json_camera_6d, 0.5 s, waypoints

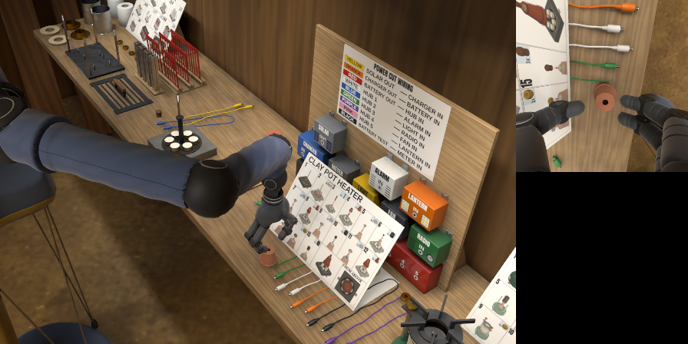R 42 218 1876, -1 78 63, -82 35 -45, 53, tips 0 -39 163, 15 37 164, -15 37 164. Base. Camera 1439, 1 -78 -63
{"arm": {"position": [0.042, 0.218, 1.876], "rotation": [0.573, 0.521, -0.633, -0.819, 0.355, -0.450], "gripper": 0.053, "thumb": [0.000, -0.039, 0.163], "index": [0.015, 0.037, 0.164], "middle": [-0.015, 0.037, 0.164]}, "base": [0.000, 0.000, 0.000]}

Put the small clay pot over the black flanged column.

{"arm": {"position": [0.036, 0.245, 1.900], "rotation": [0.573, 0.520, -0.633, -0.819, 0.354, -0.451], "gripper": 0.054, "thumb": [0.000, -0.039, 0.163], "index": [0.015, 0.037, 0.164], "middle": [-0.015, 0.037, 0.164]}, "base": [0.000, 0.000, 0.000]}
